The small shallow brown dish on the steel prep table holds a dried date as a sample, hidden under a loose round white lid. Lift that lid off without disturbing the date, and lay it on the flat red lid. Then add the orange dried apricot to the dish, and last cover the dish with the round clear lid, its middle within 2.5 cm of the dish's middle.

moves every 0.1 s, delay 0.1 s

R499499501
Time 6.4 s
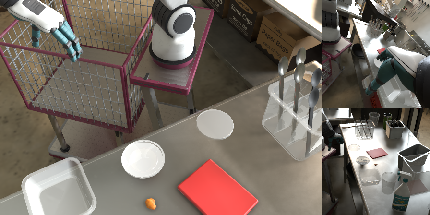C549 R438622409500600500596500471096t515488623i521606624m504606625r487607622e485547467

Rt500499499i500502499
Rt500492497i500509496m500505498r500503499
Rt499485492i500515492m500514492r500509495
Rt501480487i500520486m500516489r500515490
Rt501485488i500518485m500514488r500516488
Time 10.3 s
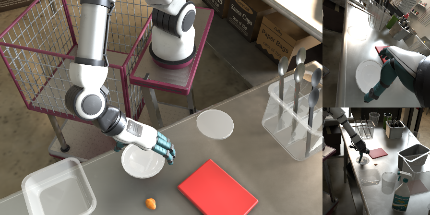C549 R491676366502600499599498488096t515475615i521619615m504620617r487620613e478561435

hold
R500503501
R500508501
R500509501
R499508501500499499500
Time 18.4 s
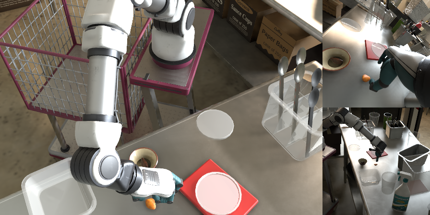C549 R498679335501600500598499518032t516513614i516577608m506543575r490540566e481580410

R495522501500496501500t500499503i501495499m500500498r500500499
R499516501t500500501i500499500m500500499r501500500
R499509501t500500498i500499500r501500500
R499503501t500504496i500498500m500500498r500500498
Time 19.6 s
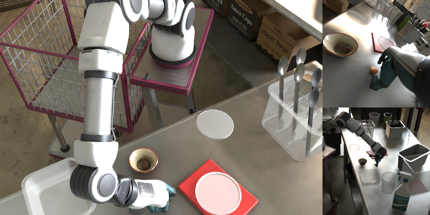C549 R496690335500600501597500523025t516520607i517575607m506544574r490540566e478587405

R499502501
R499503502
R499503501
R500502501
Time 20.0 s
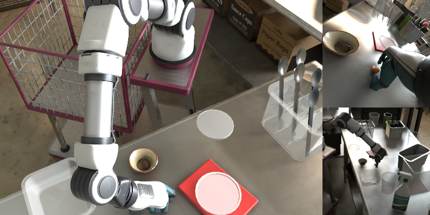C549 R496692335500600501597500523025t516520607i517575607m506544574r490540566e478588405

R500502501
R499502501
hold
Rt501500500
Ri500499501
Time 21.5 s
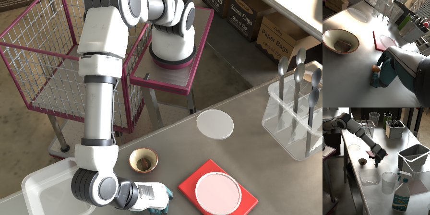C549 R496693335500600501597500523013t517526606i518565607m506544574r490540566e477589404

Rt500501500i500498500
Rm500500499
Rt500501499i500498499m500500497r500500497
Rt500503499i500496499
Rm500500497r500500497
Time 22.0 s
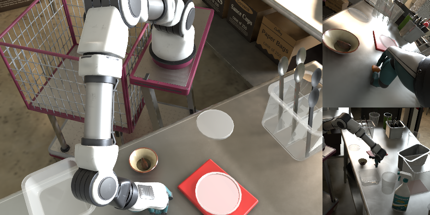C549 R496693335500600500597500523012t517527606i518564607m506544572r490540564e477589404

Rm500500497r500500497
hold
Rm500500497r500501498
R500497501
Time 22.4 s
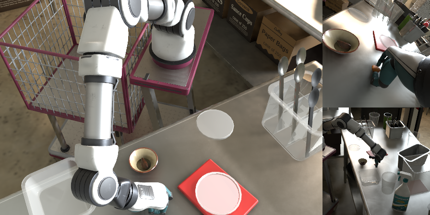C549 R496693335500600500597500523011t518528607i518564607m507544569r490540561e477589404

R500492501
R499484502
R499475502
R498467506
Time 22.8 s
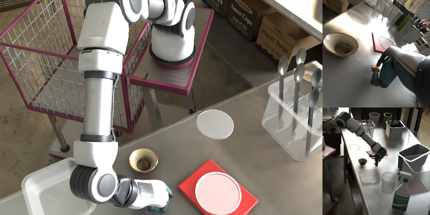C549 R496688335500600500597500523010t518529606i518563607m507544567r490541560e478587405

R497462513r500500499
R495463525
R493474539m500500501r500500501
R491486546r500500501
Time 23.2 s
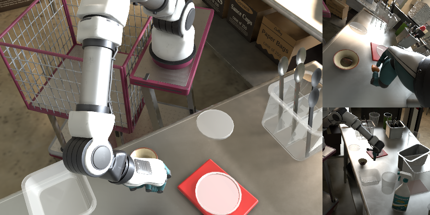C549 R494674343499600500597500523010t518529607i518563608m507544567r490541559e479577414

R491498545500500499500
R492507539
R495514527
R497517516
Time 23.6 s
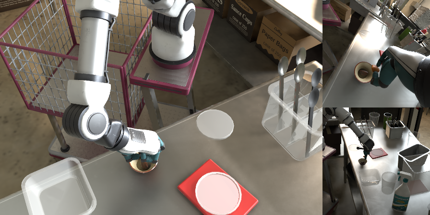C549 R491675361500600500597500523010t518529607i518563608m507544568r490541560e478566426

R498516508
R499510503
R499503501
hold
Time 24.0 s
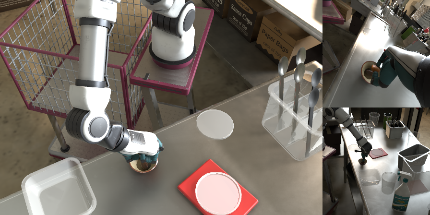C549 R491681364500600500597500523010t518529607i518563608m507544568r490541560e477568426

hold
R499502501
R498505501
R498506501
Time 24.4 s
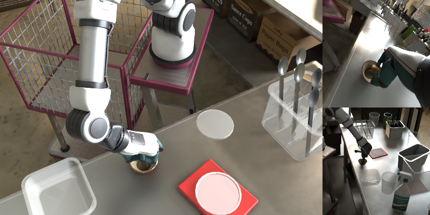C549 R491682364500600500597500523010t518529607i518563608m507544568r490541560e476568425

R498505502
R498504502
R498502501
R499500501
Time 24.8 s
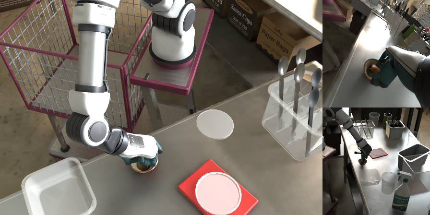C549 R490685364500600500597500523010t518529607i518563608m507544568r490541560e475570424

hold
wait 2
R499497501t500501500i500499500
R499496501t500499500i500501500
R499495501t500496500i500503500
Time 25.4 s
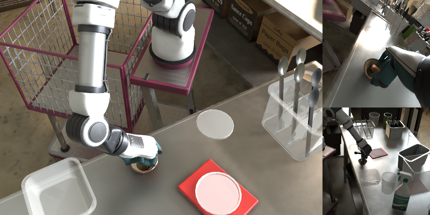C549 R490685364500600500597500523010t518529607i518563608m507544568r490541560e475570424

R500490501i500504500
R500484502t500498500m500500503r500499502
R502477503m500500504r500499504
R506471505i500501500m500500505r500499504
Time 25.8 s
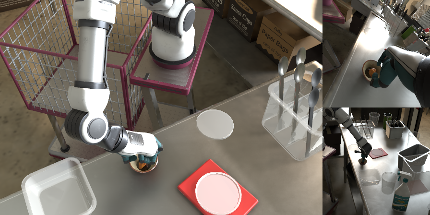C549 R490681364500600500597500523015t517525607i518567608m507544569r490541561e476568426

R513471510r500500503
R520474515r500500502
R520483515m500500501
R516491512
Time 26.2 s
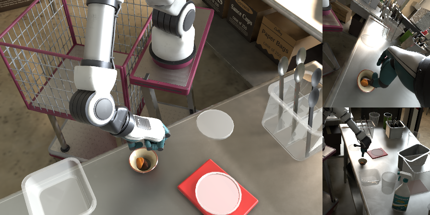C549 R496670368500600500597500523016t518525607i518568608m507543573r490540565e482561433

R509496507500500500500
hold
hold
hold
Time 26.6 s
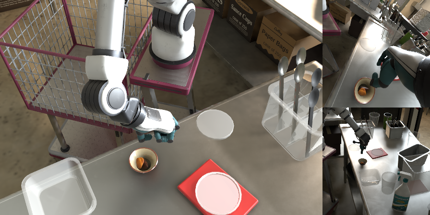C549 R500668371500600500597500523016t518525607i518568608m506543574r490540566e485558436

Rt500499501i499503501m500500501
Rt500489510i499514505m499504512r500500506
Rt500469515i500536509m498527535r499509528
Rt498451505i502549501m497565537r497547548
Rt496453490i505540494m499577518r499575535
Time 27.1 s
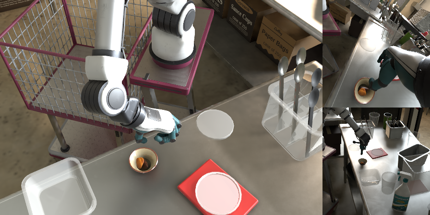C549 R500668371500600500597500523058t518504621i516595617m505558602r488543587e485558436

Ri504523491m500554499r499573509
Rt499488491i502511494
Rt501495495m500509496r500515493
Rt501498497r500509494
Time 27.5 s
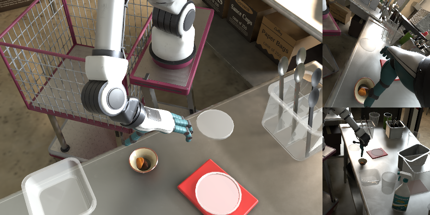C549 R500668371500600500597500523096t514465608i521629607m504626610r488623609e485558436

R503499504t501507505i500488509m500492508r500499503
R510499509t500509508i500496504m500498502r500498503
R519499515t500504503i500499500m500500499r500496504
R527500520t500501502i500496504m500495504r500494504
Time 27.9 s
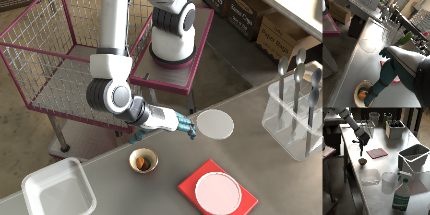C549 R504668373500600500597500523096t515471613i521624612m504625613r488625610e486557437

R535501526i500496504m500496504
R541502530500500499500t500501501i500495504m500496504r500496503
R542502531t500502501i500497502m500497502
R543503531t500503501
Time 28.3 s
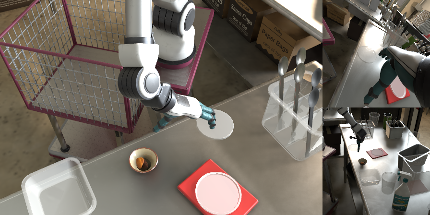C549 R520669384500600500597500522096t515472614i521620616m504621616r488619614e493553442

R543506531500499499500t500504502
R541510530t500502501i500497501m500498501e508497504
R533515525500500498500i500499500m500499500e502501496
R525522519
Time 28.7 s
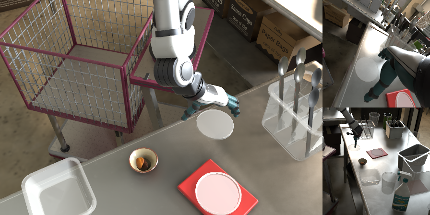C549 R539673397501600500597499523096t515476616i521617617m504618618r488619614e499549447

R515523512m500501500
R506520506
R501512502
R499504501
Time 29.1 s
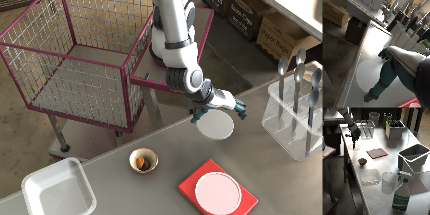C549 R545683401502600500597498523096t515476616i521617617m504619618r488619614e498552440

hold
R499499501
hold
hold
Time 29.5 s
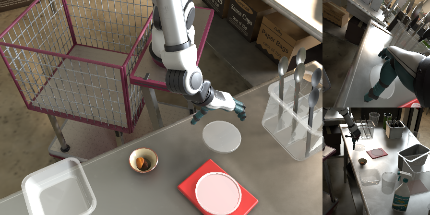C549 R545684401502600500597498523096t515476616i521617617m504619618r488619614e497553439

hold
R500498500
R502498494
R504499486
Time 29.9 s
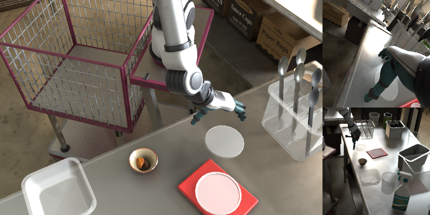C549 R545684400502600500597498523096t515476616i521617617m504619618r488619614e497553439

R505501481
R505503481500501500500
R504507486
R502510491
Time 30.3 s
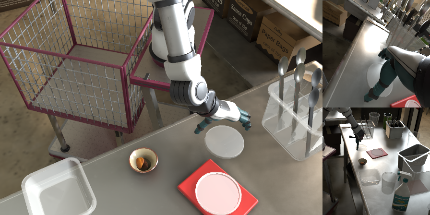C549 R547685392502600501597498522096t515476616i521617617m504619618r488619614e497556433

R501510497
R500507500
R499503501
hold
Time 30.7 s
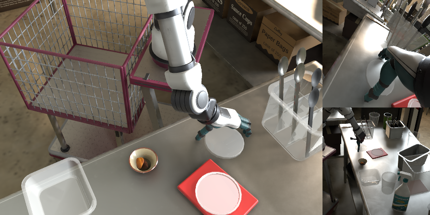C549 R548690390502600501597498522096t515476616i521617617m504619618r488619614e496560428

hold
hold
Rt500508505i500490507m500487507r500488507
Rt500512507i500489507
Ri500489506m500488506r500488505
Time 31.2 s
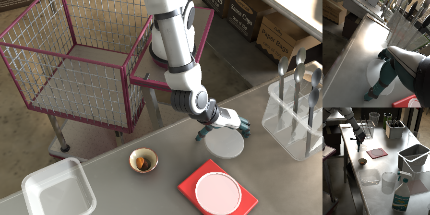C549 R548690390502600500597498522096t515479618i521613621m504616621r488613618e496560428

Rt500508504i500493503m500492503r500496502
Rt500508503m500492502r500497501
Rt500504502m500491502
Rt500508503m500496501r500499501
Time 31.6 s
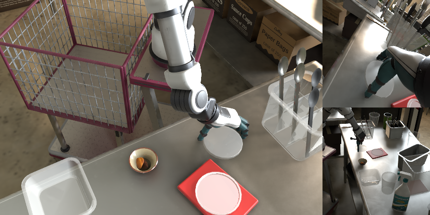C549 R548689390503600500597497522096t515483621i521605625m504612623r488607621e496560428

Rt500511504i500497501m500495501r500498501
R499502501
Rt500511503i500497501r500499500
hold
hold
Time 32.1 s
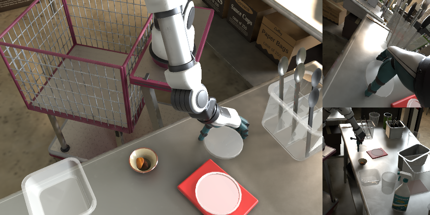C549 R548689390502600500597498522096t516485622i521603625m504611623r487608621e496559428

hold
R499496501
R499489501
R497478500r500498501
R491470498
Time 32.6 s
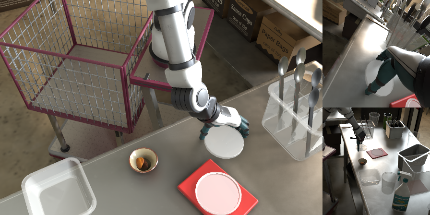C549 R548687390502600500597498522096t516488623i521602625m504608624r487609621e497558430

R479469493t499503501m500496501
R467472487t499496499i500502499m500497501r500497500
R460480484
R472491490t500496499
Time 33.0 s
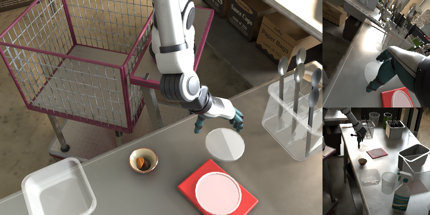C549 R539675386502600500597498522094t515494624i521601626m504604625r487606622e498553439

hold
hold
R507498501t500499500i501505498m500501500r500501500
R516497500t500490496i501517492m500513494r500513494
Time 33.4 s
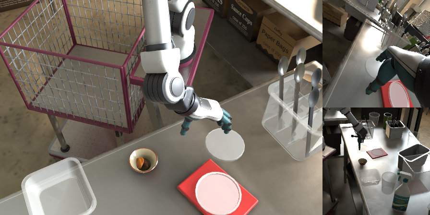C549 R532673384502600500597498522096t515490623i521599626m504604625r487604622e496553439

R528499499t500486493i500517492m500512494
R535504499i500514493m500511494
R530514499i500509495r500505497
R521522500t499499498i500507495
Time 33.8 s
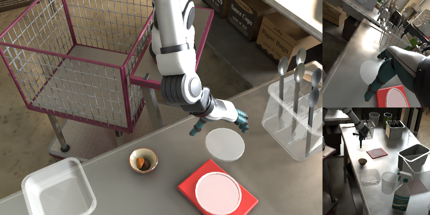C549 R543674383502600501597498522096t515476617i521612622m504616619r487617616e499554437

R510521501i500507495
R502516501t500500499i500506495
R499508501
R499502501
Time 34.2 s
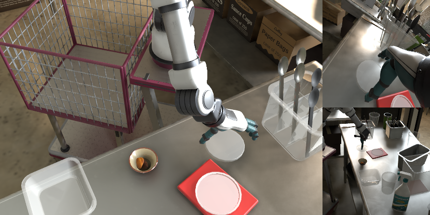C549 R549683382502600501597498522096t514476616i521618618m504619618r487619614e499559429

Ri500499500
hold
R499499501
R499503501
R500507501
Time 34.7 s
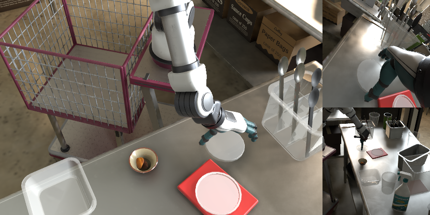C549 R549684382502600500597498522096t515476616i521618617m504619618r487619614e499559428

R500508501500499500500
R499508501
R499507500
R499505500
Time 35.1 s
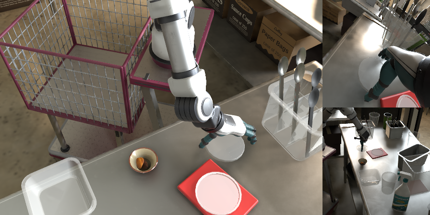C549 R549688382502600501597498523096t515476616i521618617m504619618r487619614e498561425

hold
hold
hold
Rt500508505i500488507m500487507r500487507
Rt500512507i500487507
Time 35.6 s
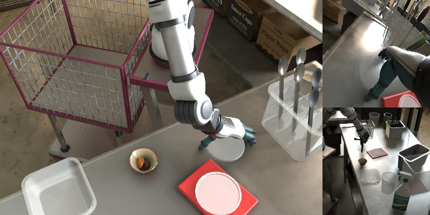C549 R549690382502600501597498523096t515476616i521618617m504619618r487619614e497562423

Ri500488506m500488505r500488505
Rt500506503i500498501m500493503r500496502
Rt500504502i501500500m500493502r500498501
hold
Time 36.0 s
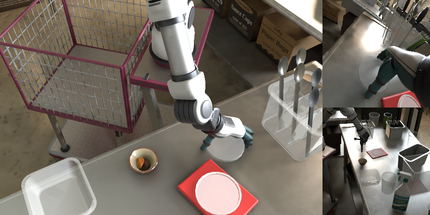C549 R549689382503600500597497523096t515482621i521609623m504611624r487606621e497562424

Rt500507502i500497501m500497500r500498500
Rt500512504i499494502m500496501
hold
Rm500495501
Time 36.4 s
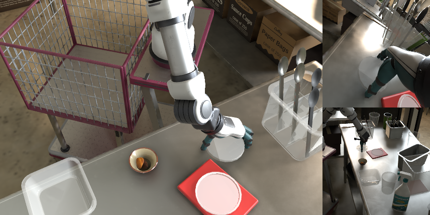C549 R549689382502600500597498523096t515483621i521609622m504611623r487605621e497562424

hold
Rr500498501
hold
R499498502
R499492502r501499500
R498483501
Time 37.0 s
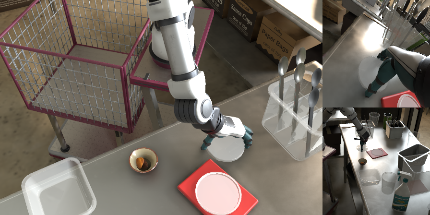C549 R549689382502600500597498523096t515484621i521609622m504609624r487604622e497562424

R495474500
R486469497
R473469494
R461475491
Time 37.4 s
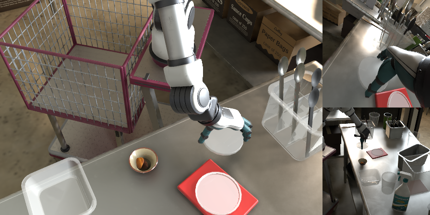C549 R545678381502600500597498523096t515484622i521609622m504609624r487605622e499557431

R454484489
R451491487
R449496487
R450498487
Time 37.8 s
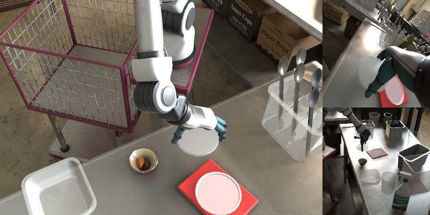C549 R525672375502600500597498523096t515484622i521609622m504609624r487605622e494556435

R450499487500501500500
R452501488
R458503490
R463505491
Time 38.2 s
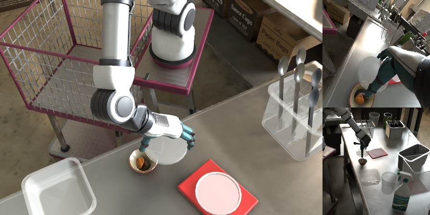C549 R503672370503600500597497522096t515484622i521609622m504609624r487605622e485560432

R470508493
R477511496
R485513497t500509503i499493503m500498501r501498501
R492513499
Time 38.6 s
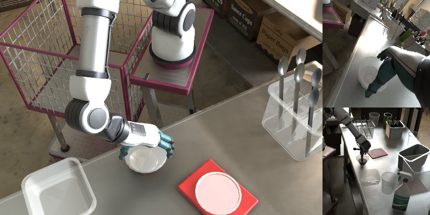C549 R491677367503600501597497522096t515484622i521609622m504609624r488605622e479565429

R497510500
R499505501
Ri499495501r500499500
hold
